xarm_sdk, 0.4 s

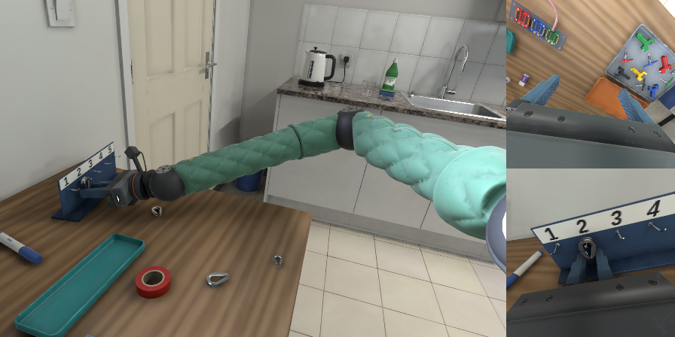R 798 -702 44, 96 -15 -24, -15 -99 0, 20. L 734 -45 228, 0 0 -100, 0 100 0, 110. Camera 474 6 467, -10 -90 -42, -99 6 10
right.set_servo_cartesian([797.7, -701.6, 43.7, 179.4, -76.1, -8.1])
right.set_gripper_position(154)
left.set_servo_cartesian([734.1, -45.2, 228.5, 179.9, -0.1, -180.0])
left.set_gripper_position(850)

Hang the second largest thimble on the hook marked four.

right.set_servo_cartesian([792.7, -700.4, 51.7, 179.4, -76.1, -8.1])
right.set_gripper_position(135)
left.set_servo_cartesian([734.2, -45.2, 228.4, 179.9, 0.0, -179.9])
